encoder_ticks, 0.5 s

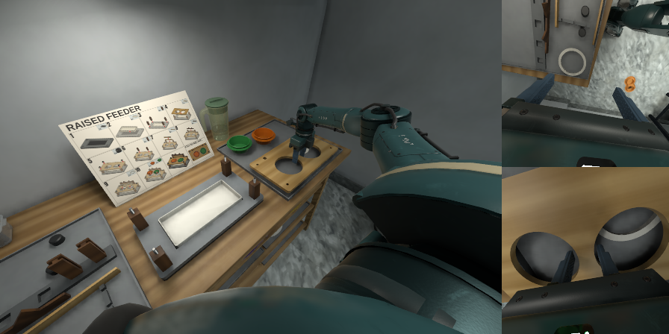R joints 77 57 -98 45 -82 71 -24, 501 -567 32, 0 -1 -100, 19 -98 1, 42. L joints 116 103 -87 132 105 -115 132, 243 410 281, 1 0 -100, -98 -18 -1, 110. Torso joints 403. Base. Head -34 42. Camera 99 -47 538, 62 -41 -67, -56 -83 0
2921,2700,930,2559,1117,2858,1775,42,3369,3225,1063,3548,3247,741,3547,110,403,0,0,2048,1663,2526

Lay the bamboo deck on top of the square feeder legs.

2921,2701,930,2560,1117,2858,1775,0,3369,3225,1063,3548,3247,741,3547,110,403,0,0,2048,1663,2526
